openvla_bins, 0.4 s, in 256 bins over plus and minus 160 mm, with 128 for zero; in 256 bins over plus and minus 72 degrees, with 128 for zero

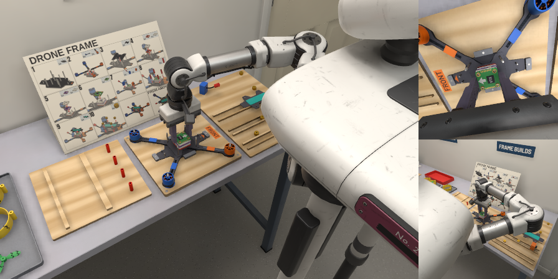R -84 -13 1067, -2 72 70, -82 38 -42, 41. Base. Camera 800, 2 -71 -70

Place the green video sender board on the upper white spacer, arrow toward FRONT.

128 128 128 128 128 128 130 128 128 128
